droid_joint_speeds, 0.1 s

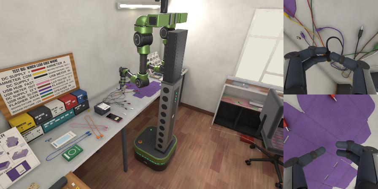R joints 16 -8 96 22 -106 29, 416 -272 872, 29 -4 -96, 65 -72 23, 23, tips 0 -21 129, 12 20 130, -12 20 130. L joints -20 -6 102 -17 -113 -28, 430 120 921, 31 -14 -94, -64 70 -32, 5, tips 0 6 127, 12 -17 129, -12 -15 130. Torso joints 787. Base. Camera -613 1276 1757, 48 -72 -50, -83 -56 2

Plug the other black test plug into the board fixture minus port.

[0.00, 0.01, -0.01, 0.00, 0.00, 0.00, 0.82, 0.000, 0.000, 0.000, 0.000, 0.000, 0.000, 0.000, 0.000, 0.000, 0.10, -0.12, 0.13, 0.63, 0.01, 1.15, 1.00, 0.000, 0.000, 0.000, 0.000, 0.000, 0.000, 0.000, 0.000, 0.000, 0.000, 0.000, 0.000, 0.00]
